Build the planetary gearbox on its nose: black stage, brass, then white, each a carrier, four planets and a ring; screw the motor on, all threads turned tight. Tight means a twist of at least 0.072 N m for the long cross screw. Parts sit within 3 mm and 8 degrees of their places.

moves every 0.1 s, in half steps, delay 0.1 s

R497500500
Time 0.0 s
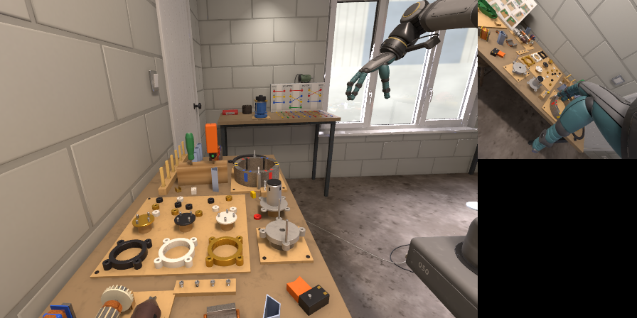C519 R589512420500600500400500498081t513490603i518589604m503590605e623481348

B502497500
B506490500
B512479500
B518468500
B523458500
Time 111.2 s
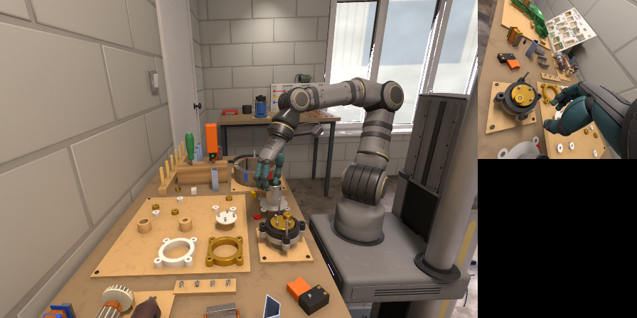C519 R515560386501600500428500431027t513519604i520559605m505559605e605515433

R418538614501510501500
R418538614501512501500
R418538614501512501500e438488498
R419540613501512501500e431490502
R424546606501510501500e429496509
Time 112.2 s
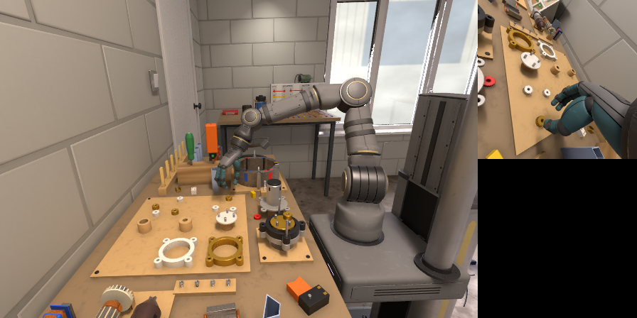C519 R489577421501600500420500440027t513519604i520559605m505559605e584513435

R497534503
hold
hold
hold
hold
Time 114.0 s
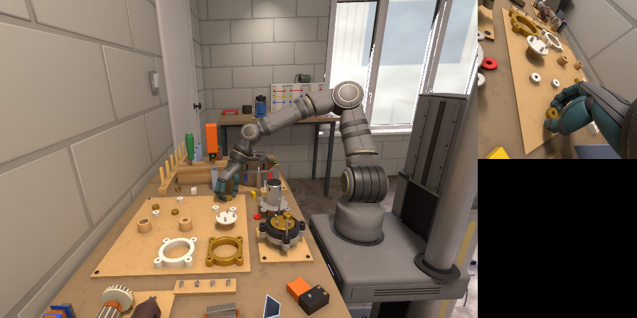C519 R488588423500600500420500440023t513521604i520557605m505557605e580515439

Rt500503500i500494500m500495500
Rt500503500i500495500m500495500
Rt500498501i500494500m500500499
R499502501t500504499i499498499m500498499
R497498500t501511497i499497498m500497498
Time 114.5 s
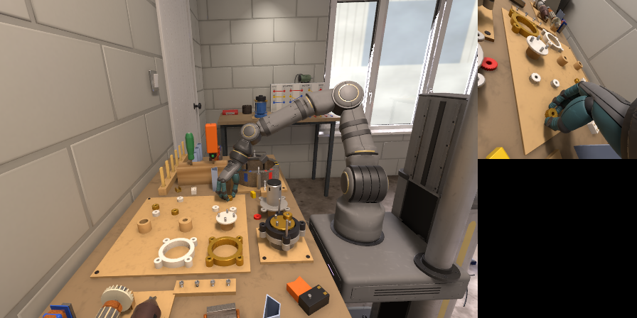C519 R488588423500600500420500440015t512523605i521550606m505551606e580515439

R500482497t502513496i499497498m500495498
R503462492t501509498i499497499m500496499
R512448478500502500500t501509498i499495499m500495499
R526442460m500495498
R542446434500504500500i499494498
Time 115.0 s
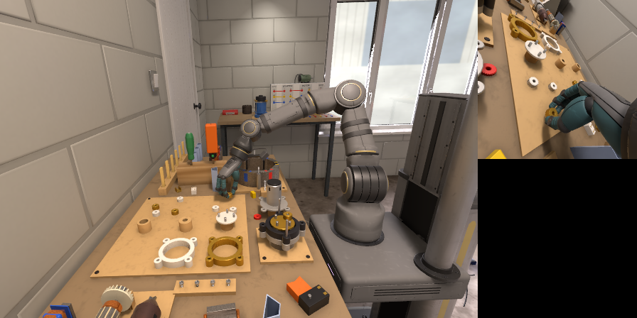C519 R488584422500600500420500441013t513525604i520551606m505552605e582514437

R556450413t501510497m499494498
R565452396500504500500t501512497i499494498m499494498
R571452388t501513496
R574450383499504499500t501514496i499494498m500494497
R575448381
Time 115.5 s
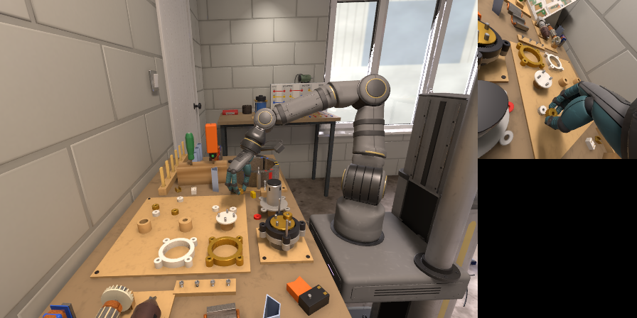C519 R498574406500600500418500443012t513525604i520550605m505551605e594511429

R577448380500504500500
R575448381500504500500
R575448384
R571452388
R566460395499502499500e524508497
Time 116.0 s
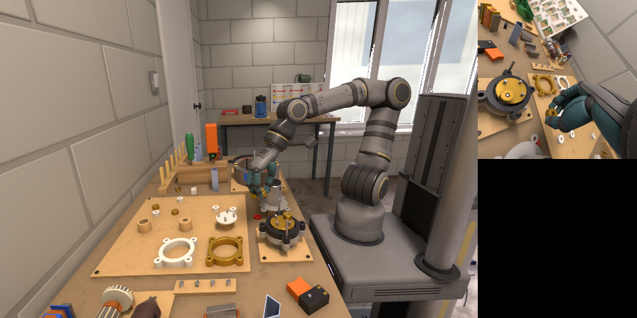C519 R513564383500600501416500445012t513526604i520550605m505551605e606513427

R560474406e516506496
R547504427499502499500e509504498
R533532448e506500497
R518550470
R509548483
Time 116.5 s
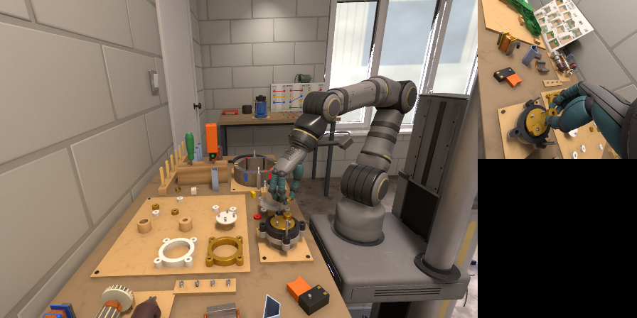C519 R524561366500600501416501446012t513526604i520550605m505551605e610514425

R503534494
hold
hold
hold
hold
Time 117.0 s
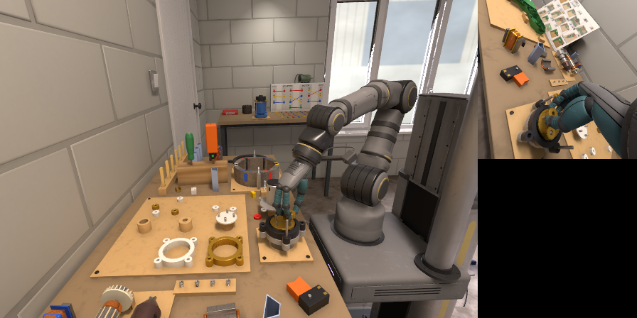C519 R525568364500600500416501446012t513526604i520550605m505551605e610514425

R496506501
R496514501
R496520501t500513496
R497522503
R500524503
R500524503
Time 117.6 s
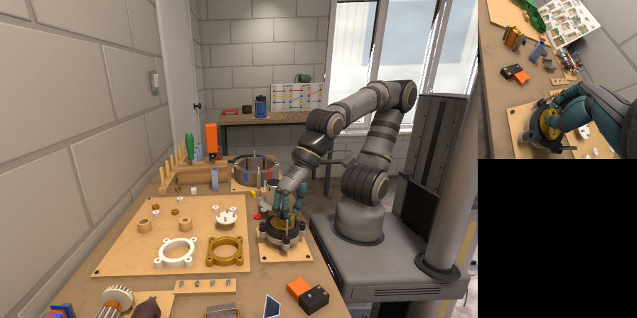C519 R525570364500600500416500446012t513526604i520550605m505551605e609513425

R500518503
hold
hold
hold
hold
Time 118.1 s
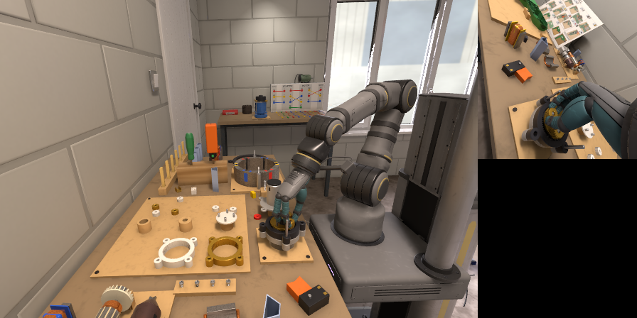C519 R525573364500600500416500446012t513526604i520550605m505551605e609513425

R499502501t500510497i499495498m500495498
Rt500503499i500498499m500498499
Rt500499500i500501500m500501500
Rt500499500i500501500m500501500
Rt500498500i500502500m500502500
R499498501t500498500i500503500m500503500
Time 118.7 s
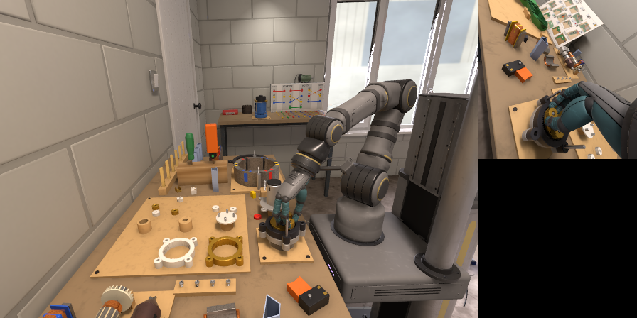C519 R525574364500600500416500446016t513524604i521551605m505552605e609513425

R499484501t500495500i500508500m500506500
R497466503m500506500
R487454507t500497500i499505500
R474454513t500499500
R457468521
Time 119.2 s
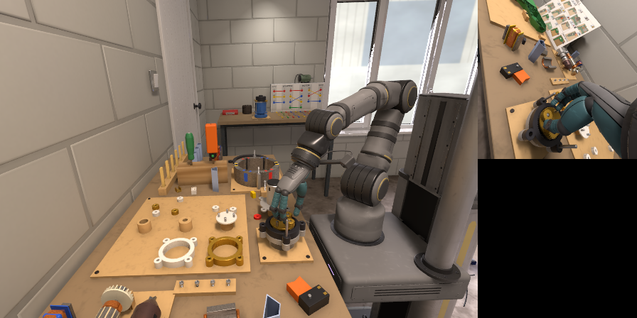C519 R525569365500600500416500446028t512519604i520559605m505559605e609513425

R441484530
R421500541500498500500
R402510550
R386516559
R376518566501498501500
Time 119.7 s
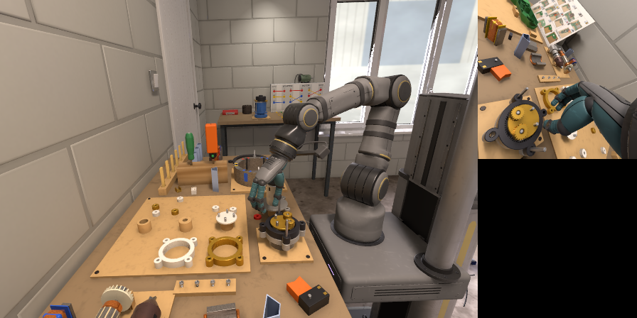C519 R514567370501600500416501445028t512519604i520559605m505559605e603510423

R370520569500496503500
R367522571
R366522573501496501500
R366520573
R364516571
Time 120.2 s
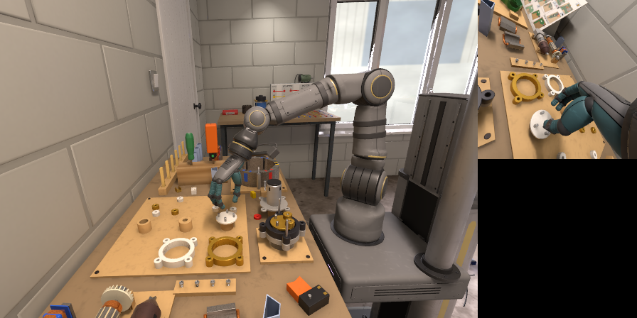C519 R487571384502600500417501444028t512519604i520559605m505559605e584506412

R363514570501496504500
R366516567
R374520564
R387522558499496501500
R403524551
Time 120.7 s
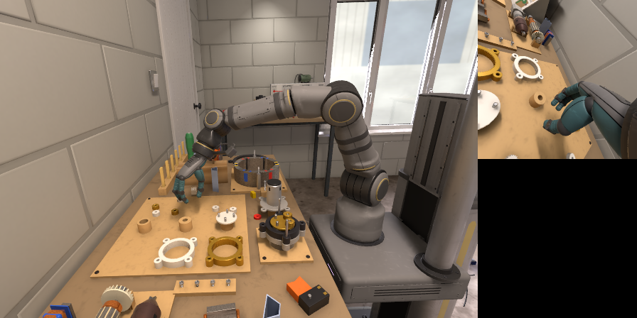C519 R464573395501600501418501442028t512519604i520559605m505559605e557513393

R423532541499498501500
R444542530
R464548520
R481544512
R491532505e487514495
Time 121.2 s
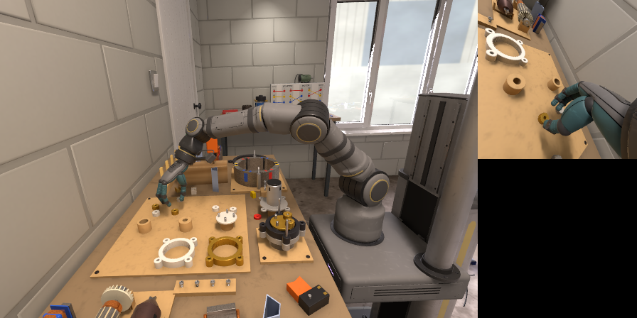C519 R449581403501600500419500441028t512519604i520559605m505559605e541524395

hold
hold
hold
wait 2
R501508499t501503500i500498500m500499500
R501516499t501508499i500496499m500497499
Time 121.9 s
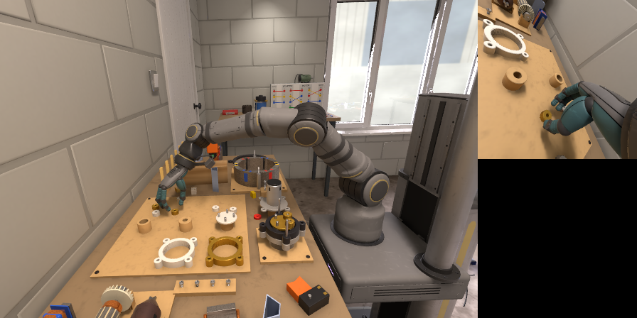C519 R448584404500600500419500441028t512519604i520559605m505559605e540526394

R501522499t500503500i500499500m500499500
R500524500t500499500
R501520501
hold
hold
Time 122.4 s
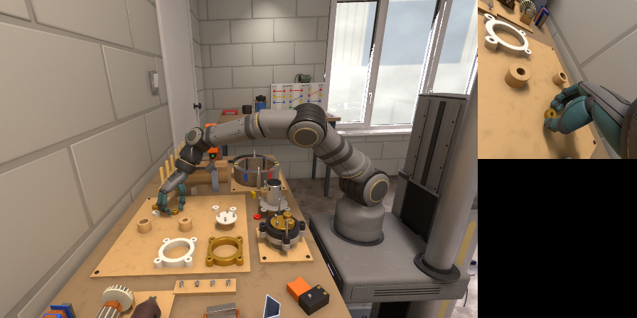C519 R448588403500600500419500441024t513522604i520558605m505558605e539526394

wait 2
R499500501t500502500i500497500m500497500
Rt500504500i500495500m500495500
Rt500504500i500495500
Rt500504500i500495500m500495500
Rt500504500i500495500m500495500
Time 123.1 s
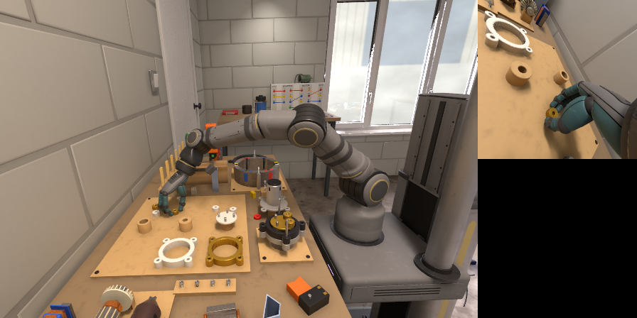C519 R448589403500600500419500441018t513524604i520554605m505554605e539526394

Rt500499500i500494500m500499500
R500500500t500501500i500499500m500499500
R500498500t500507498i500498499m500497499
R503482500t501513496i499497498m500495498
R509464498500498500500t501511497
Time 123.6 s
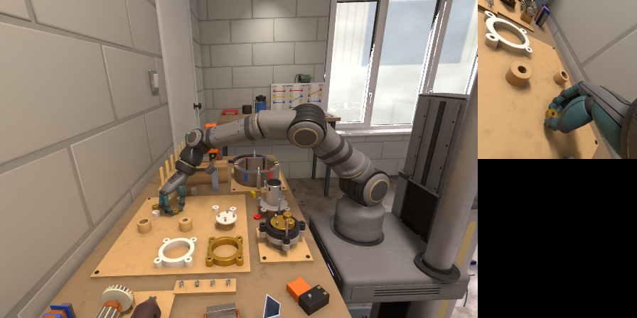C519 R448588403500600500419500441015t513524605i520550606m505552606e539526394

R523450490i499495499m500495498
R543446479
R571450467500498500500i499494498
R592454458500498500500t501510498m499494498
R612458451500496500500t501511497m499494497
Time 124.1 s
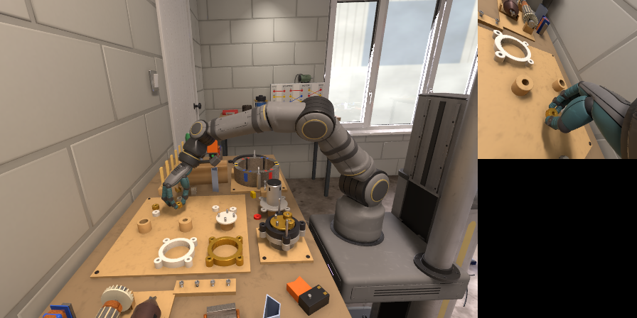C519 R452582401500600500420500440013t513526604i520550606m506552606e545521393

R622458444t501513496i499494498m499493497
R630460443499496499500t502514496
R633462440500496497500
R634462439499494496500
R633462440
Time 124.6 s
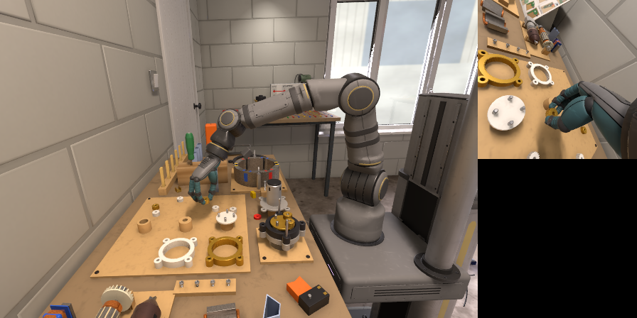C519 R476572390499600500421500439012t513526604i520550605m505551605e571508400

R630458440500494500500
R627458443
R620458447501496501500
R609462450
R592470458
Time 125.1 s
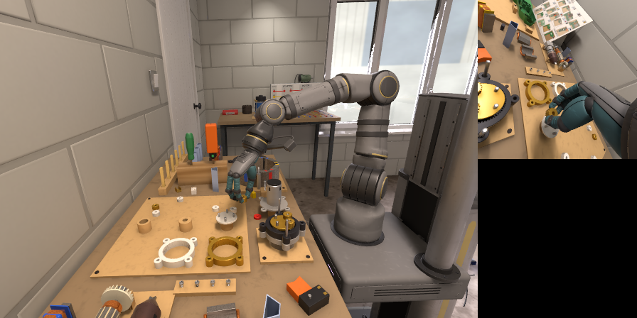C519 R501565379500600500423500436012t513526604i520550605m505551605e594508421

R578480466
R560500474499498499500t500513496i499493498
R545520481
R526534487
R513538493
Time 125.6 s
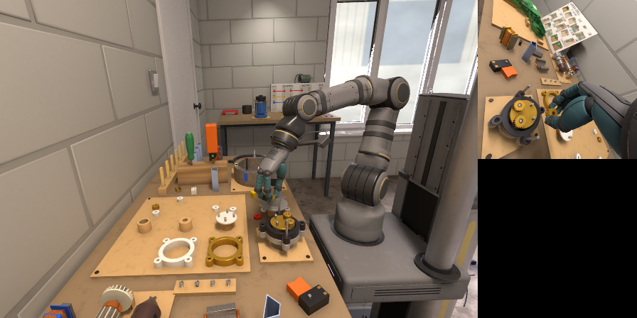C519 R516563372500600500424500436012t513526604i521550606m505551605e605512426

R504528499
R500516500
hold
hold
hold
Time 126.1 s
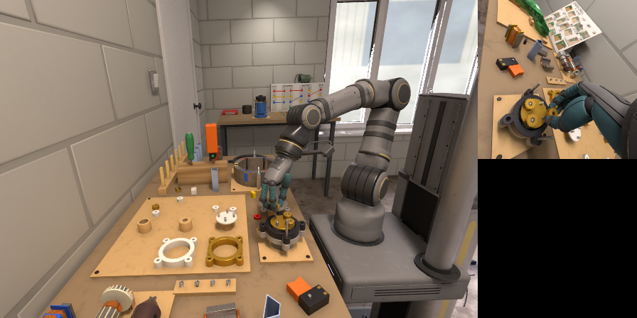C519 R518568371500600500424500435012t513526604i521550606m505551605e605513427

R499508501
R499514501
R499520501
R499522501
R499524501e493498504
R499524501e493498504
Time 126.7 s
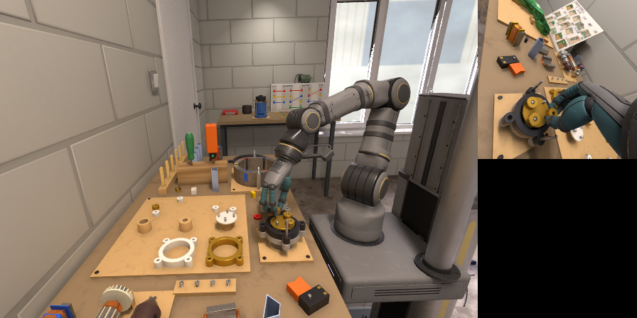C519 R518570371500600500424500435012t513526604i521550606m505551605e605512426

R500518500e494500503
Re496500501
hold
Ri498493497
R499500501
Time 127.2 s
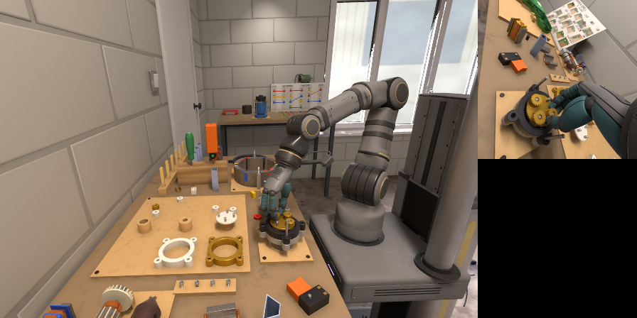C519 R518573371500600500424500435012t513526604i521550606m505551605e604512427

hold
Rt501510497i499495498m500495498
Rt500504499i500498499m500498499
R497502500t500499500i500501500m500501500
Rt500499500i500501500m500501500
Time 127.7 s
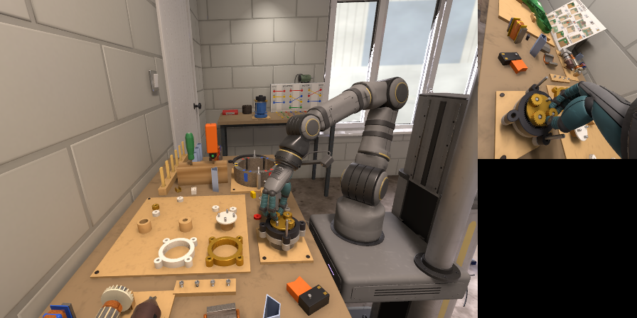C519 R518573371500600500424500435013t513525604i520550605m505551605e604512427

Rt500498500i500502500m500502500
Rt500498500i500502500m500503500
R499498501t500495500i500507500m500506500
R499484501t500495500i500507500m500506500
R497466503t500497500
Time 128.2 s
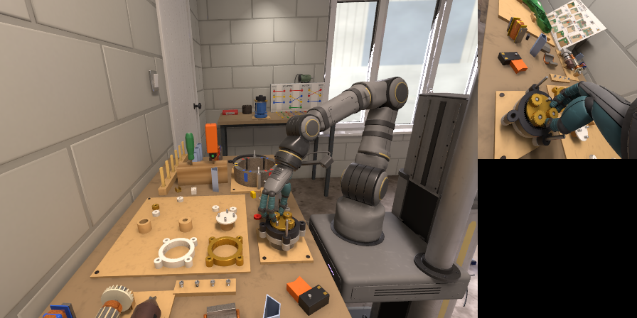C519 R518574371500600500424500435023t513521605i520555605m505557605e604512427

R487454507500502500500
R475452512500504500500m501501500
R458466520501506499500
R441484527501508499500
R421498538500510500500
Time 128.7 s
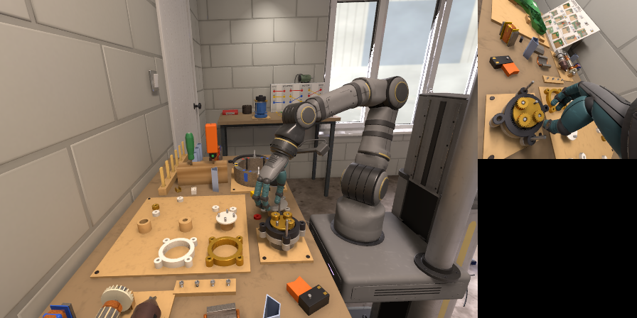C519 R516567373500600500423500436028t512519605i520559605m505560605e603512426

R403508546500514500500
R386514554501516501500
R375516559501518501500
R367518563501518501500
R366518564501518501500
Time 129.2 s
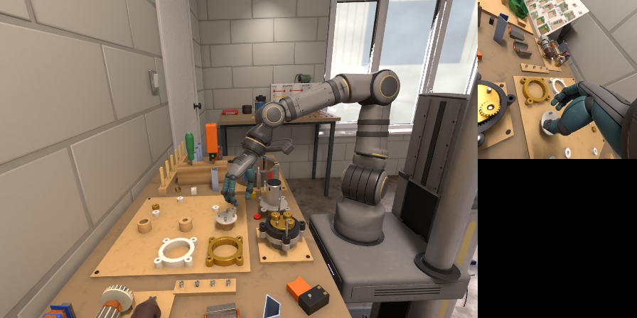C519 R495568382501600500417501444028t512519605i520559605m506560605e591507418

R364518565500518503500
R364516565500520503500
R363514564500520503500
R363516564500518503500
R363518564500518503500
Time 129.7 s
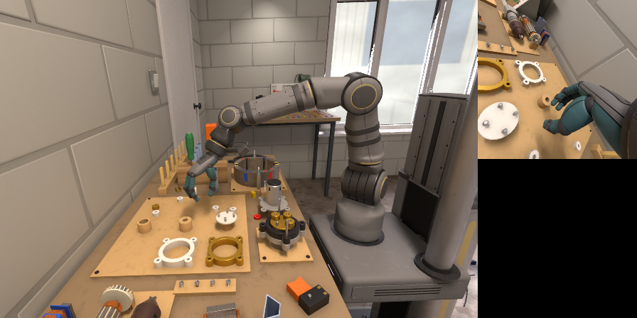C519 R469571394501600500411501455028t512519605i520559605m506560605e569508398

R365520563500518503500
R369520561499518501500
R375520559499516501500
R389520554499516501500
R402522547499514501500
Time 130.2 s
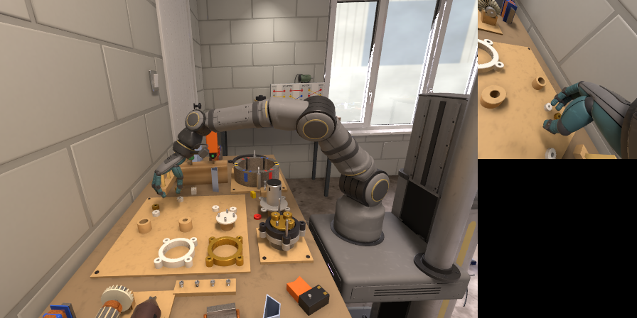C519 R444574405500600501406501465028t512519605i520559605m506560605e544522393

R425530537499512501500
R444542528
R465546518499506501500
R481544512
R491530505
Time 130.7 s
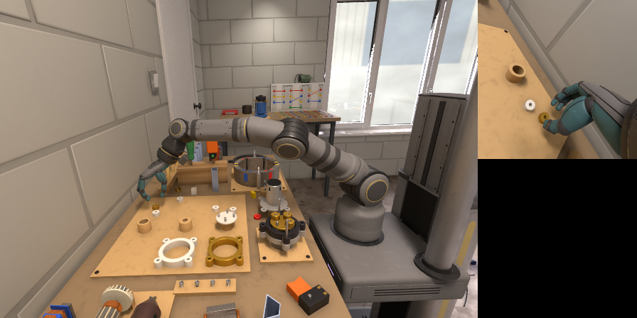C519 R431581411500600500404500471028t512519605i520559605m506560605e531535399

hold
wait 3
R501500501
hold
hold
R501508501t500501500m500499500e496506493
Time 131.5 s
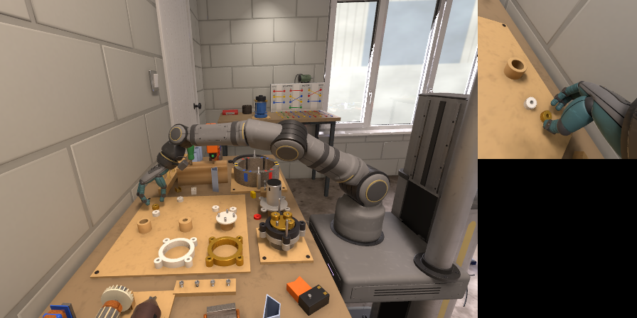C519 R431584411500600500404500472028t512519605i520559605m506560605e530537399

R501516501t501505499i499498500m500497499
R500524500t500502500i500499500m500498500
R499524501t500505499i499498500m500498499
R499518501t500499500i500499500m500500501
Ri500500501
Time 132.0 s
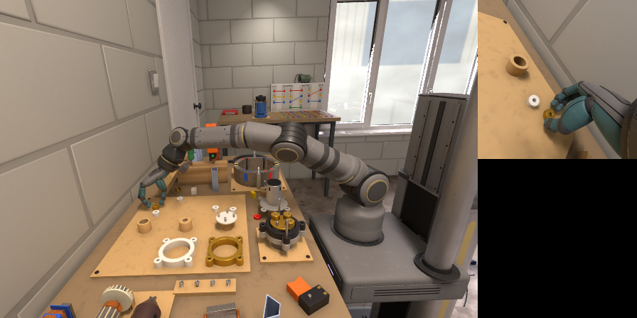C519 R431587411500600500404500472023t513522604i520558605m506558605e530538398

R501504501i500501500
hold
Rm500500499
hold
hold
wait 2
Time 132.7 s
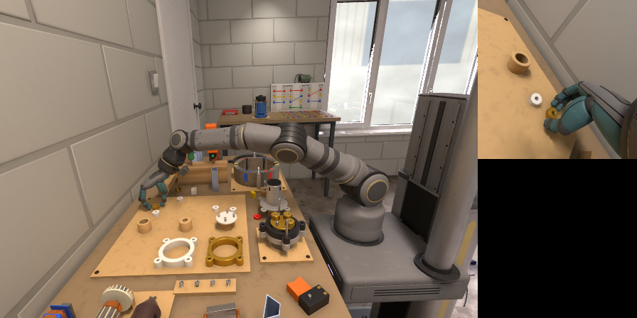C519 R431588411500600500404500472025t513521604i520558605m506558605e530538398

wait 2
R501500501t500504500i500496500m500496500
hold
Ri500496500m500496500
R500500500t500503500i500495500m500495500
Rt500503500
Rt500498500i500495500m500501500
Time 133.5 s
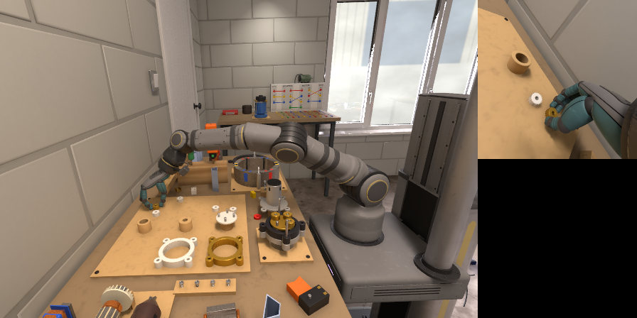C519 R431588411500600500404500472016t513524604i520553605m506553605e530538398

Rt500501500i500499500m500499500
R501498501t500506499i500498499m499497499
R503482500t501511497i499497498m499495498
R507464496500498500500t501509498i499497499
R522452488500494500500
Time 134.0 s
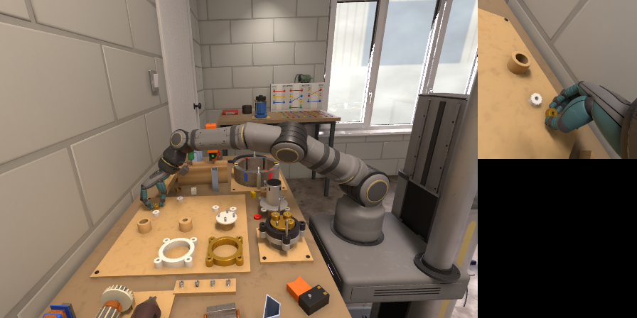C519 R431588411500600500404500472014t513525604i520551605m505552605e530537398

R540450479500492500500t501508498i499496499
R566456466500488500500
R587462455500484500500t500509498i500495499m500495499
R606466443501482499500
R619468437501480499500t501511497i499494498m500494498
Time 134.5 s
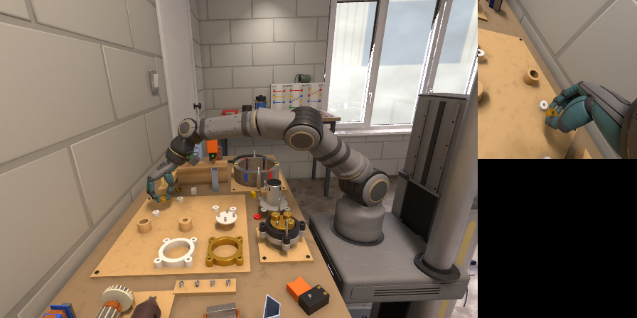C519 R441579406499600500406499466013t513526604i520551605m505552605e537528394

R626468433500478497500t501512496i499494498
R630468431499478499500t501513496m500493497
R629468430499478499500
R629468430499478499500
R629468430500476497500
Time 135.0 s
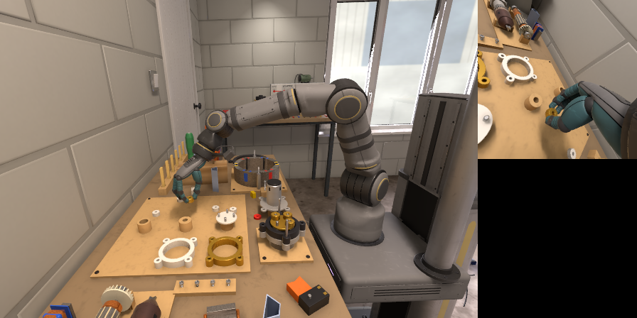C519 R465573393499600500412499453012t513526604i520551605m505551605e560512394

R630468431500476497500
R630468431500476497500
R629468433499478499500e599500613
R627466431500478500500e589512603
R624466434500478500500
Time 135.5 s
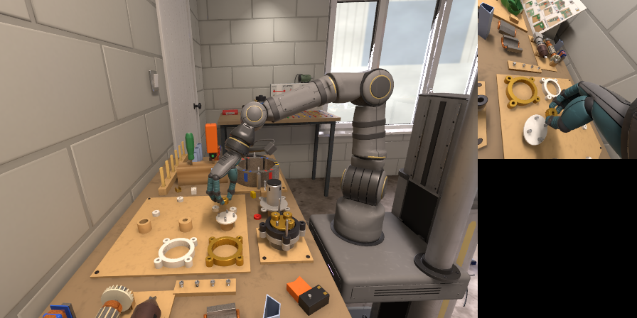C519 R490567380500600500420500440012t513526604i520551605m505551605e583506411

R617468438500480500500
R606470443501482499500
R590476453501486499500
R575484460501488499500
R558504468499490499500
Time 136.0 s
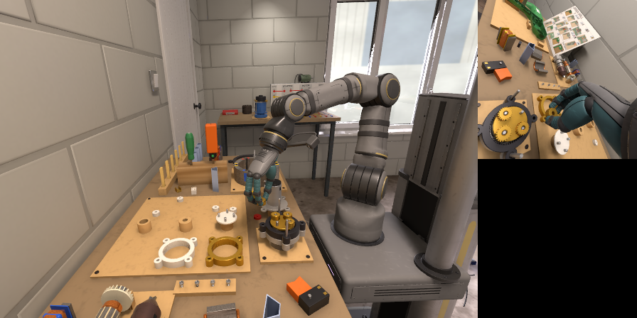C519 R510562369500600500427500431012t513526604i520551605m505551605e596510424

R543522476499492499500
R527536485
R513538493
R504528499
hold
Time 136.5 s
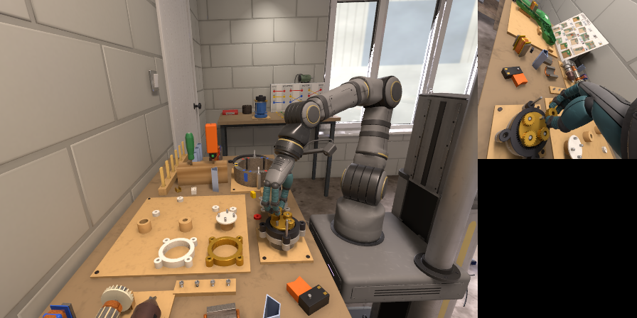C519 R518566365500600500431500428012t513526604i520551605m505551605e600511427

hold
R499502501
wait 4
R497500500
hold
hold
hold
R496508501
R496514501
